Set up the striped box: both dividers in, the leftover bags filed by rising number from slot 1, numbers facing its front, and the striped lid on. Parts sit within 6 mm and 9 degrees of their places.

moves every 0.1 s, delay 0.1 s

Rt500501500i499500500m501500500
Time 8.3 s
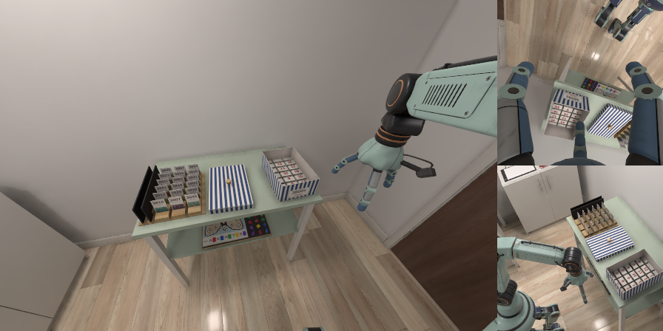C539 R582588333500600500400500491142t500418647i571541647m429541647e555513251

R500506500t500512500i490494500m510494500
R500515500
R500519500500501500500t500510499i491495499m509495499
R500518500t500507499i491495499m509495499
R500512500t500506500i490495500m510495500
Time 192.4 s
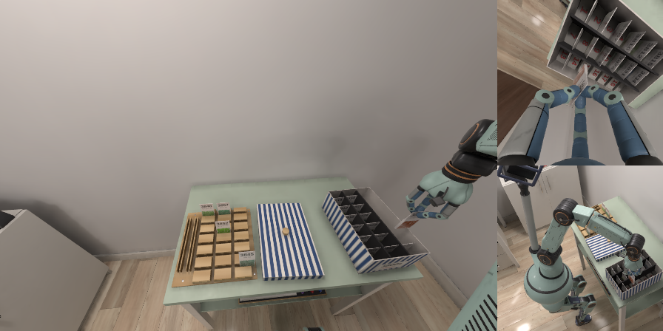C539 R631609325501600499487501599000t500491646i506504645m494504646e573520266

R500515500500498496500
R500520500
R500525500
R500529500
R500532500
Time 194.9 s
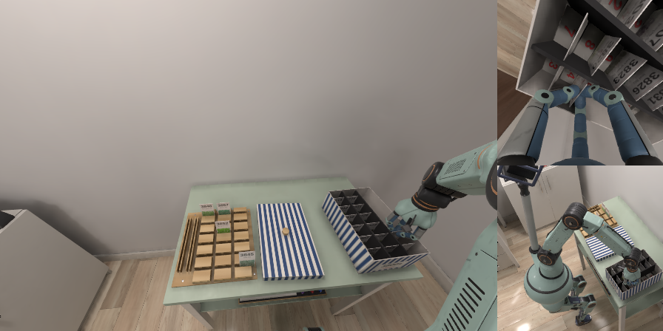C539 R631637325506600499484502599001t500490646i506505646m493504646e578525274

R500487500t500494500i506503500m494503500
R499479500t500490500i509504500m491505500
R492468499t500493501i508504501
R482463498
R464471495i503501501
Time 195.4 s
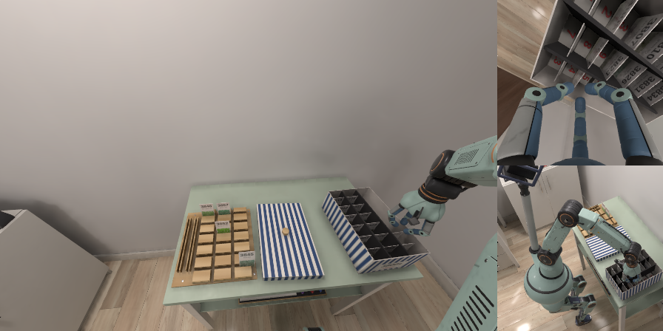C539 R627623324506600500484501599022t500480647i516510646m484510646e572521268

R448483493500501501500
R440492493
R439498492500501501500
R439500492500501502500
R438500492500501502500
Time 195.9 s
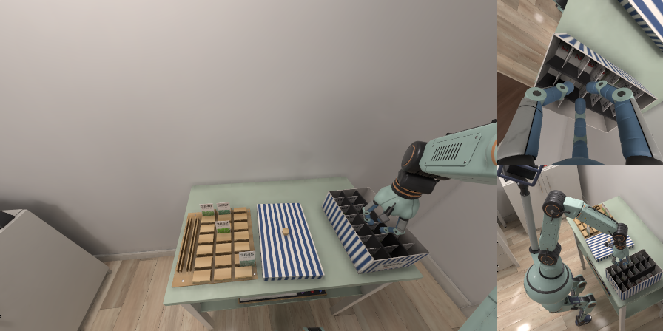C539 R597619320505600500486501599023t500480647i517510647m483510646e557514254

R437501492500501502500
R438501492500501502500
R439500492500502502500
R438500492500502503500
R438501493
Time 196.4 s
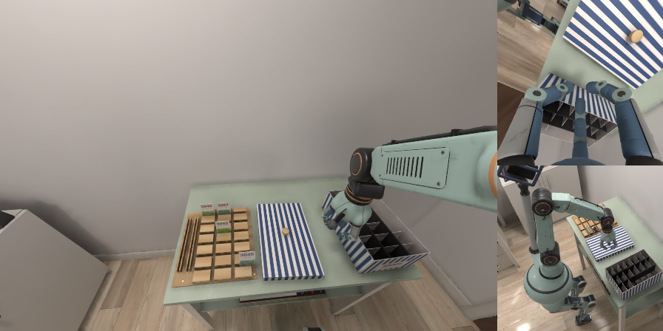C539 R567619316504600500488500599023t500480647i517510647m483510646e552511244

R438501493500501502500
R438500492500501502500
R437500491499501503500
R438501492
R437501493500501502500
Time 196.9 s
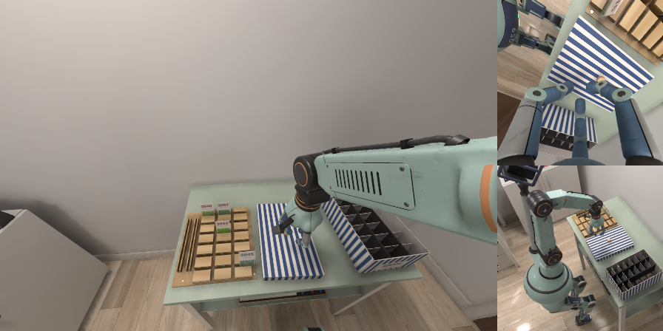C539 R534619311502600500490500599023t500480647i517510647m483510646e554511240

R437503493500501502500
R439508492500501502500
R447521493
R457532495
R475536497
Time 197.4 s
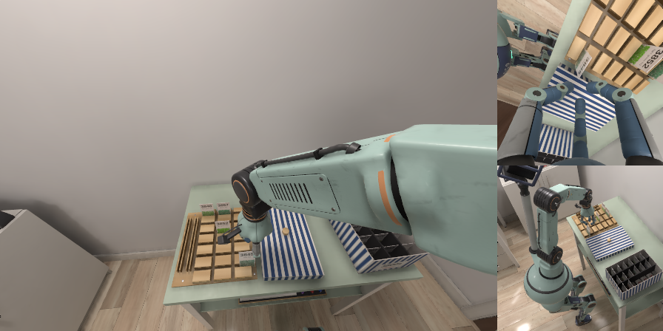C539 R502627307501600500491500600023t500480647i517510647m483510646e547514253

R491532499
R499522500
R500513500
R500507500
R500504500
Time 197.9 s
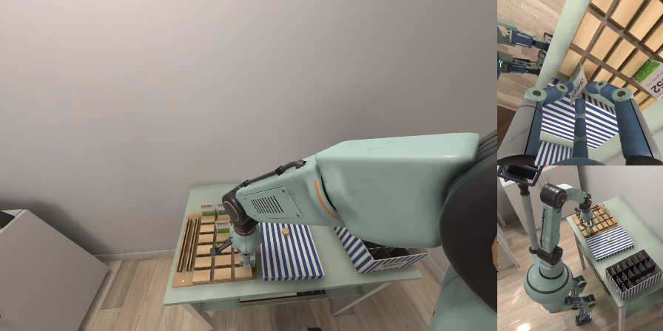C539 R499637307500600500491500600023t500480647i517510647m483510646e542516259

hold
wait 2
R500500499t500506499i496498500m503498500
hold
R501500498t500506500i495497500m503498501
R501500498t500504500i495497500m503498500
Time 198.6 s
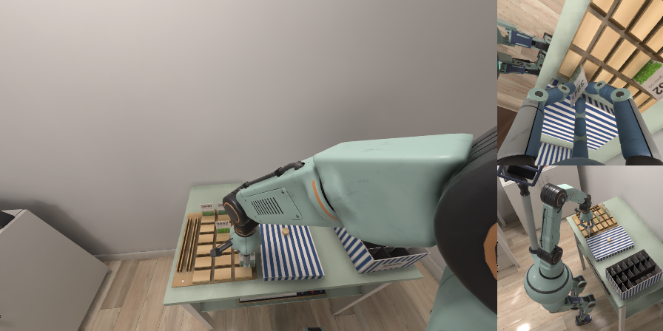C539 R499638306500600500491500600016t500485646i514508647m485509646e542516259

R501500498t500504500i495497500m504497500
R501501498t500505500i495497500m505497500
R501501498t500505500i495497500
Rt500501500i499499500m505497500
R500500499t500499500m505497500
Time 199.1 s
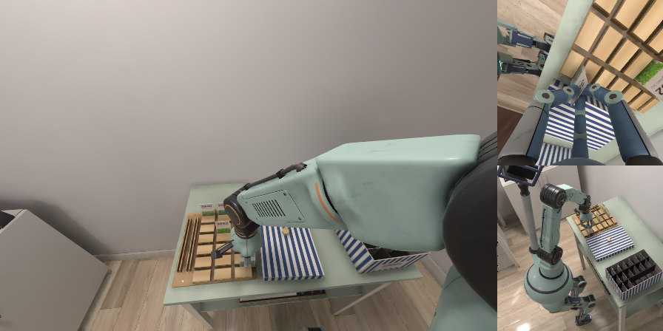C539 R500638305500600500491500600005t500491647i508505647m490506647e543516259

R500499499m505496499
R500490500t500504498i495497497m503498497
R500478500t500508496i491495495m506496495
R500462500t500511495i487493493m509494493
R501450500
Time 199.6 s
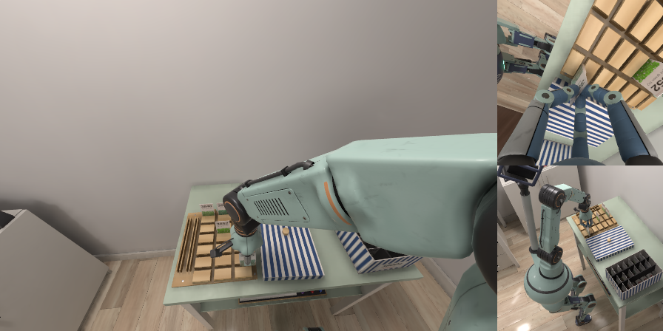C539 R500631305500600500491500600000t500491646i506504646m494504646e547514253

R504443501i489493493m510494494
R510442503
R529454507
R548471511
R559485514
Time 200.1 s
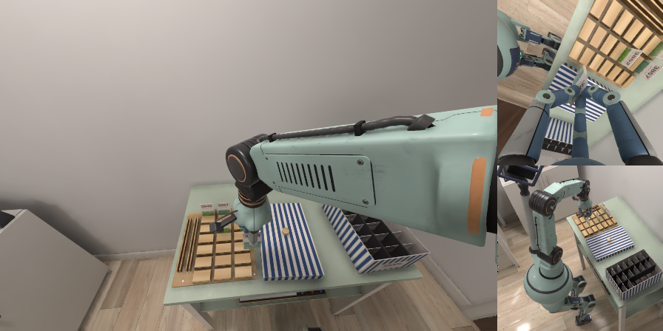C539 R506605306500600500491500600000t500491646i505504646m494504646e556511242

R562495514
R564500514500499499500
R565501515
R564501515500499498500
R564501515
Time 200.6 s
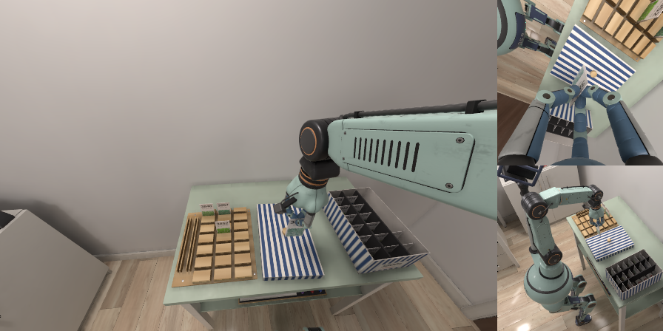C539 R542601315499600500490500600000t500491646i505504646m494504646e554510234

R564501514499499498500
R565501514
R565502515500499498500
R565502515
R564501514500499498500
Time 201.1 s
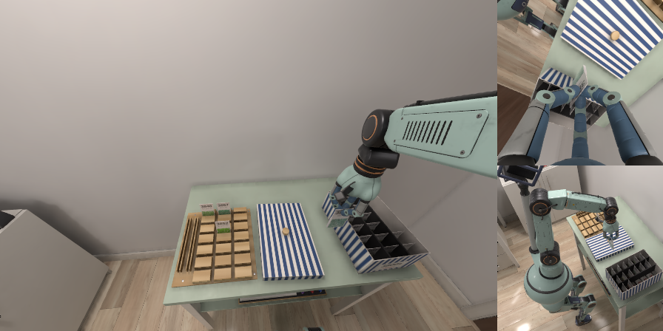C539 R573601322500600499489501599000t500491646i505504646m494504646e552511243

R565501514
R565502515500499499500
R565503515500499499500
R565505514
R562507513
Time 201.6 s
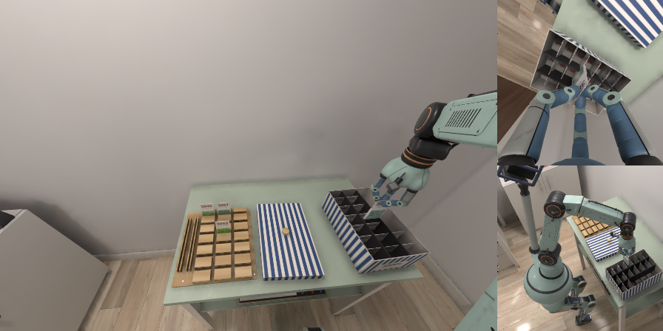C539 R610601330500600499487501599000t500491646i505504646m494504646e565518263

R549512510
R536516508
R520515505
R509512502
R502507500
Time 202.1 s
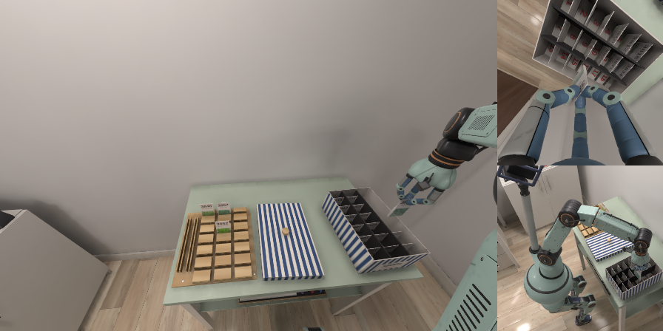C539 R629607335501600499487501599000t500491646i505504646m494504646e575523271

R501504500
hold
hold
hold
R500503500500499501500
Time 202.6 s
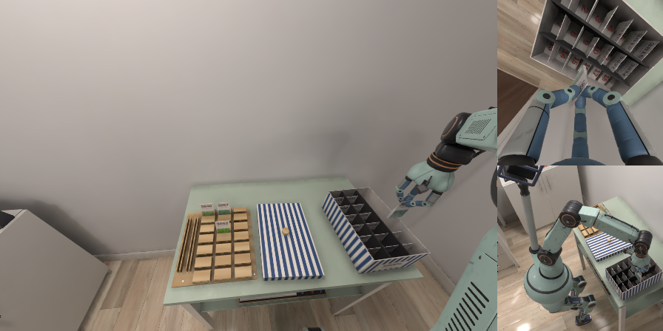C539 R630609335501600499487501599000t500491646i505504646m494504646e575523272

R500507501500498502500
R500511501500498502500
R500515501
R500520500500499501500
R500525500
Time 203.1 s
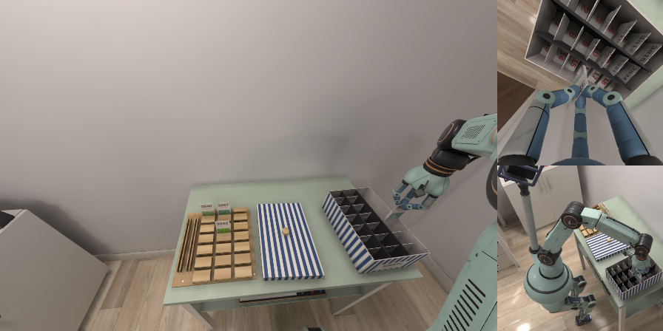C539 R630614335499600499484501599000t500491646i505504646m494504646e577525273

R500529500
R500530500
R499529500
R499526500
R500521500
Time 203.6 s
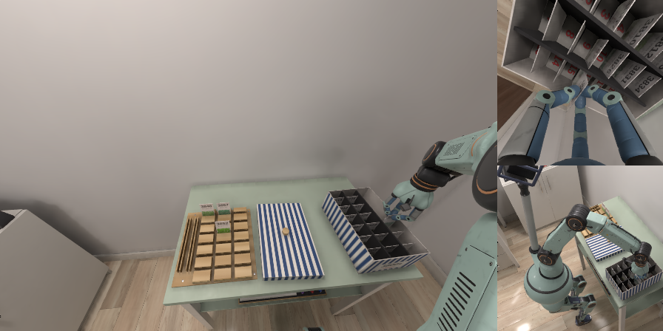C539 R630631335498600499484501599000t500491646i505504646m494504646e580529278

R501516499
R500511499
R500506500
R500503501
R500502500
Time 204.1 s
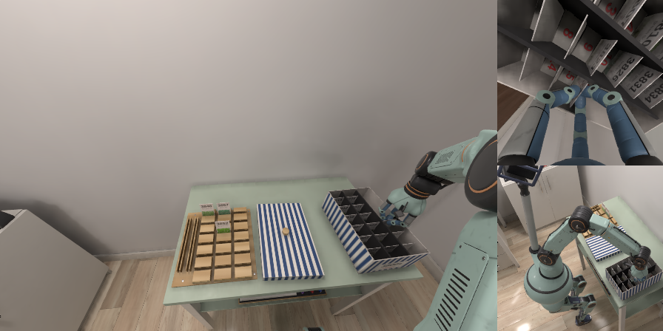C539 R630637335498600499484501599000t500491646i505504646m494504646e582530280

hold
hold
hold
Rt500504498i495496497m505497497
R500499500t500499500i499500500m500499500
R500496500t500498500i502501500m498501500
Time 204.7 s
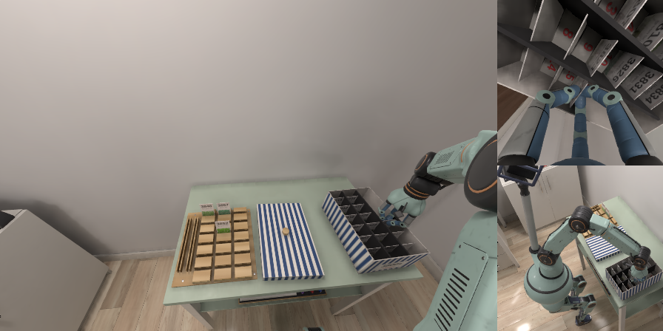C539 R630637335498600499484501599000t500491647i506505647m494504646e582530280

R500493500t500496500i504502500m496502500
R500486500t500490500i510505500m492505500
R499477501t500490499m492505500
R490467502t500494500m493504500
R477462502i504502500
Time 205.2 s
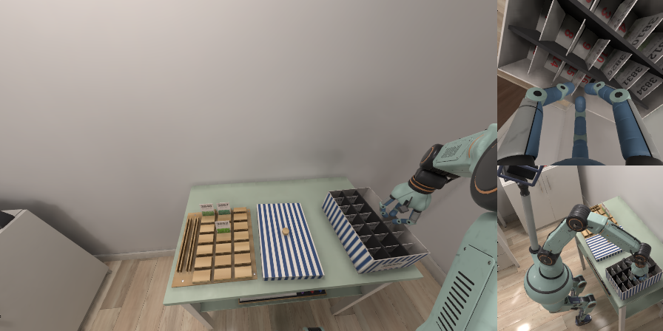C539 R628627336498600499484501599022t500480646i515509647m485509646e578527276

R459471504
R443485506499501500500i501500500
R435494508
R435499508500501500500
R435500507
